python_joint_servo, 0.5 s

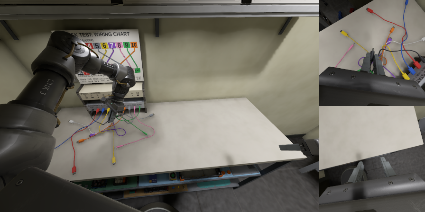R joints 128 71 -124 128 -64 -4 -55, 473 -399 244, 41 14 -90, 34 -94 1, 50. L joints 109 26 -146 86 -77 33 106, 460 420 143, -48 26 -84, 48 88 0, 11. Torso joints 815. Base. Camera 130 24 655, 70 21 -69, 29 -96 0
right.servo_j([2.235, 1.240, -2.159, 2.233, -1.119, -0.073, -0.960])
right.gripper.move(0.050)
left.servo_j([1.898, 0.462, -2.544, 1.502, -1.351, 0.574, 1.847])
left.gripper.move(0.011)
torso.move(0.815)
base.move(0.000, 0.000, 0.000)

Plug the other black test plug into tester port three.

right.servo_j([2.236, 1.241, -2.159, 2.234, -1.120, -0.073, -0.959])
left.servo_j([2.043, 0.529, -2.566, 1.919, -1.332, 0.124, 1.472])
left.gripper.move(0.000)
